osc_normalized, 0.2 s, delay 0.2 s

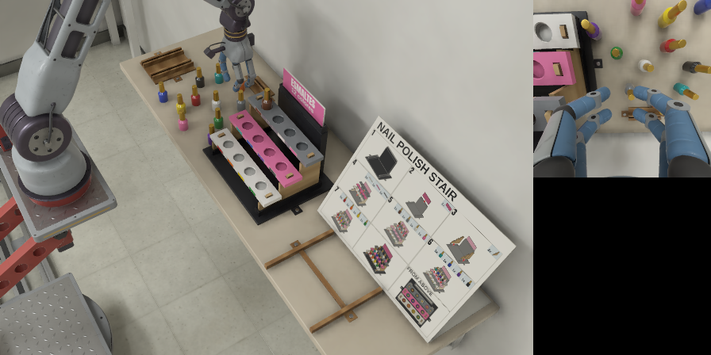R 802 33 134, -1 0 -100, 2 100 0, 31, tips 18 -24 146, 18 24 147, -18 24 146, -18 -24 146. Base. Camera 186 -1072 1215, 35 54 -77, 84 -54 1

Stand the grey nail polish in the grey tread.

[-0.002, 0.011, -0.048, 0.000, 0.000, 0.000, 0.50, 0.000, 0.000, 0.000, 0.000, 0.000, 0.000, 0.000, 0.000, 0.000, 0.000, 0.000, 0.000, 0.000, 0.000, 0.000]
